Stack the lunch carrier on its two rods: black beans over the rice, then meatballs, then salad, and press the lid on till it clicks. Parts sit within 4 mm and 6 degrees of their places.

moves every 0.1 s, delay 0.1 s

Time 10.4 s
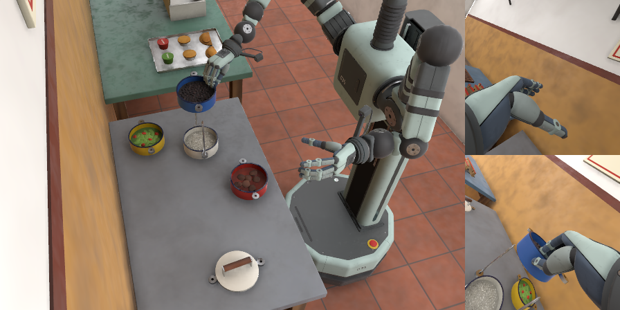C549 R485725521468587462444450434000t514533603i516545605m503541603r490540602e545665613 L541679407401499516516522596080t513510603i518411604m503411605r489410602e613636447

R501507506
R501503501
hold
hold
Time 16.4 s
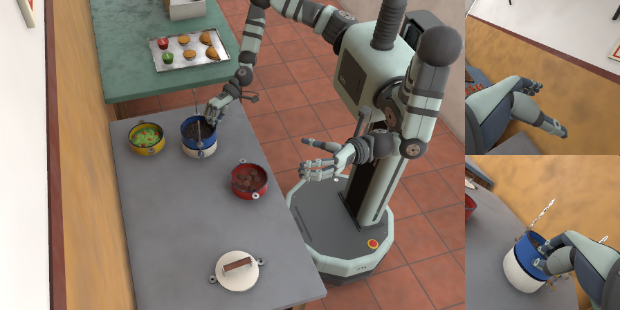C549 R485770520474586456431451446000t512531604i518544605m503541603r488541601e527694605 L541679407401499516516522596080t513510603i518411604m503411605r489410602e613636447

R501500501t500499500i501501500m500501500r500501500
hold
Rt499500500i500501500m500501500r499501500
Rm500502500r500501500
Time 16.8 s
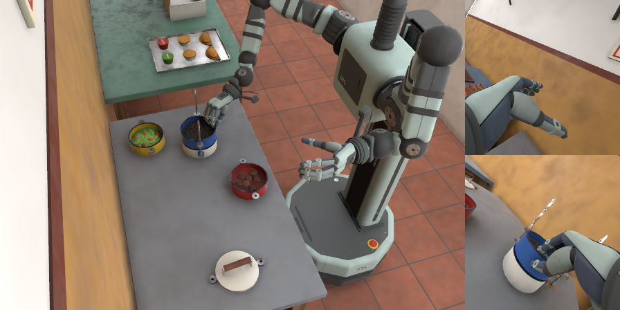C549 R485770521473586456431451447004t513528604i519546605m503543603r488543602e527694605 L541679407401499516516522596080t513510603i518411604m503411605r489410602e613636447

Rt500496499i500505499m500506500r499506499
Rt500492500i500511500m500511501r500512500
Rt500487500i499515500m500513502r500513500
Rt500490501m500513502r501511501
Rt500495500i499506500r502510500
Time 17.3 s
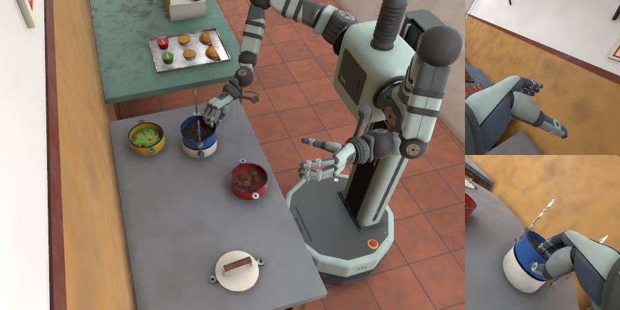C549 R485770521473586456431451447024t512519604i518558605m503555605r488554602e527694605 L541679407401499516516522596080t513510603i518411604m503411605r489410602e613636447

Rt500499500
R501498500m500502500r501504500
R501492500
R503485499
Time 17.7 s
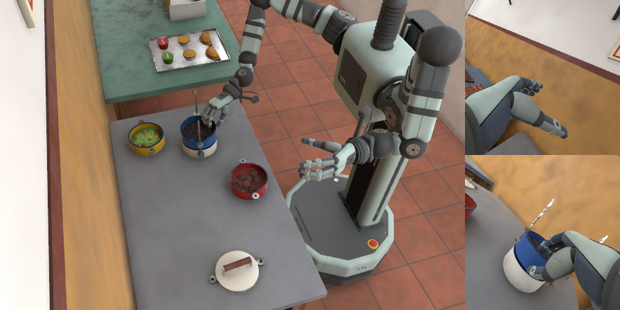C549 R485770521473586456431451447032t513517604i518562605m503561605r490562602e527693606 L541679407401499516516522596080t513510603i518411604m503411605r489410602e613636447

R512480490501498501500
R524479479502496502500
R534485469504493502500
R540495464504492502500
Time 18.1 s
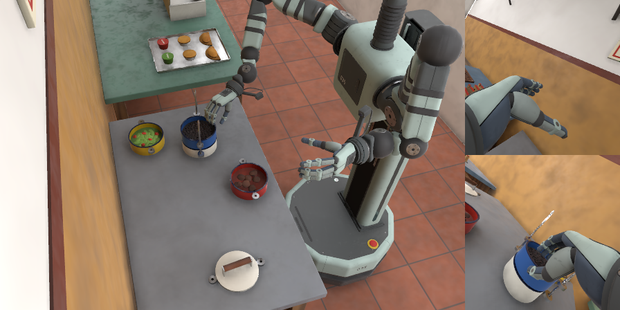C549 R491762515473586457434451443032t512517604i518562605m503561605r489562602e527687602 L541679407401499516516522596080t513510603i518411604m503411605r489410602e613636447

R541500462504491503500
R542503463504491503500
R542503463504491503500e490501462
R542505463504491503500e492503457
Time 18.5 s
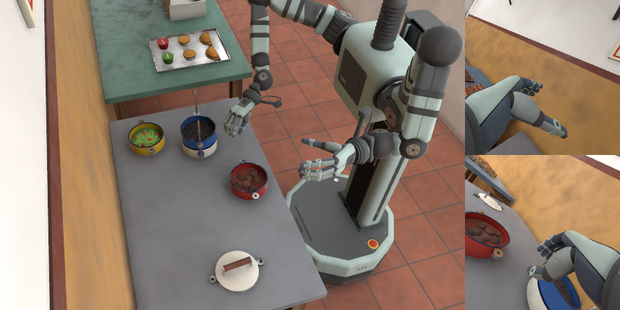C549 R509762499476588459444453432032t512517604i518562605m503561605r489562602e522686587 L541679407401499516516522596080t513510603i518411604m503411605r489410602e613636447

R540508464504491503500e493503456
R538510467504492502500e496506457
R526511477502495501500e498509468
R514510488e498511482
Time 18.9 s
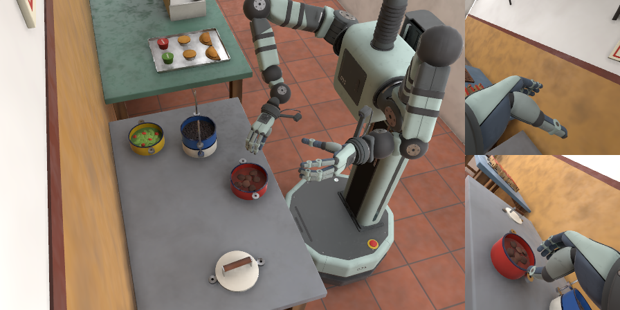C549 R525766484477589461455455423032t512517604i518562605m503561605r489562602e520688570 L541679407401499516516522596080t513510603i518411604m503411605r489410602e613636447

R506507497e498506492
Re499502498
hold
hold
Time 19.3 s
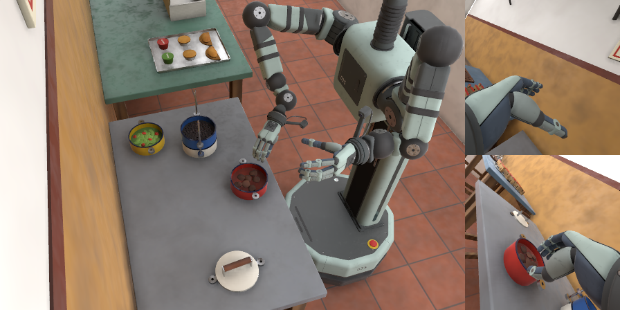C549 R527768482477589461456455423032t512517604i518562605m503561605r489562602e520690568 L541679407401499516516522596080t513510603i518411604m503411605r489410602e613636447

hold
hold
R500500502
hold
R500500502
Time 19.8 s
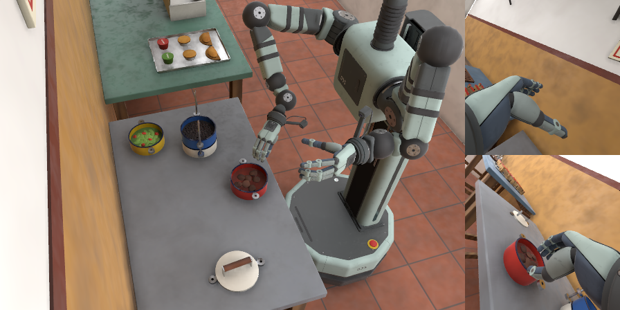C549 R527768482477589461456455423032t512517604i518562605m503561605r489562602e520690568 L541679407401499516516522596080t513510603i518411604m503411605r489410602e613636447

hold
hold
hold
R500504499t500503500i500497500m500497500r500497500
R498510498t500505500i500496500m500495500r500495500
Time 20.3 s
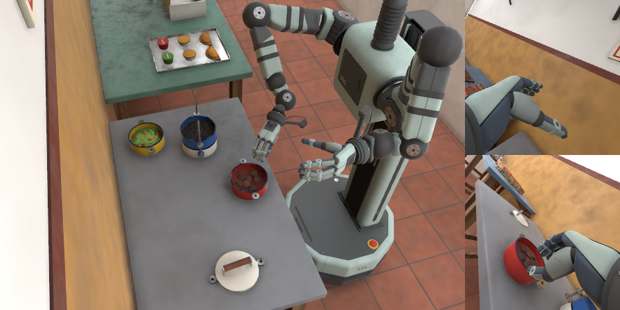C549 R527769482477589461456455423032t512517604i518562605m503561605r489562602e520691568 L541679407401499516516522596080t513510603i518411604m503411605r489410602e613636447

R497518496i500496500m500495500
R497523496500499501500t500504500i500496500m500495500r500495500
R498522497t500504500i500496500m500495500r500495500
R499517498i500496500m500495500r500495500
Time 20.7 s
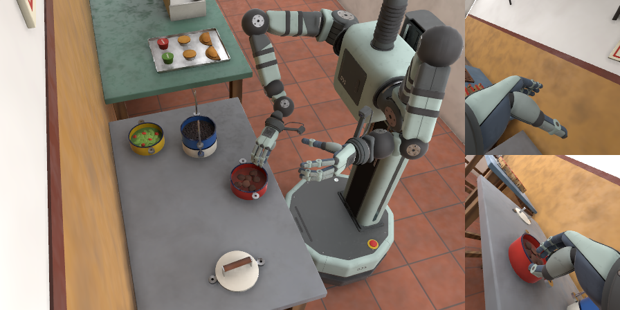C549 R526777480477589461456455422021t513522604i518557605m503555605r489556602e519698564 L541679407401499516516522596080t513510603i518411604m503411605r489410602e613636447

R500511499t500503500i500496500m500495500r500495500
R500506500t500503500i500496500m500495500r500495500
R500502501t500504500i500496500m500495500r500495500
Rt500504500i500496500m500495500r500495500
